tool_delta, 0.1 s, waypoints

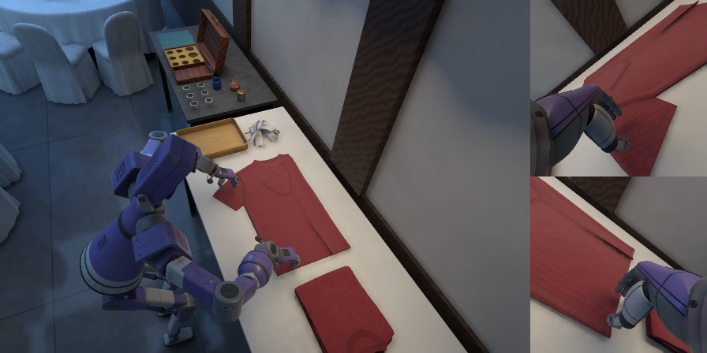R 140 1362 712, 1 100 0, 92 -1 38, 44, tips 15 17 124, 21 76 125, 4 77 125, -12 77 122. L -136 1356 1126, 0 100 0, -92 0 -39, 44, tips 15 -17 124, 21 -76 126, 4 -77 125, -13 -77 122. Base. Camera 1416, 3 75 66, 100 -4 0

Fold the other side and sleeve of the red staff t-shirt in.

R505486514500500501499t500500500m499501499r500501500 L510529520500501501501t500500500i501499500m500500500r500500499 B500500500
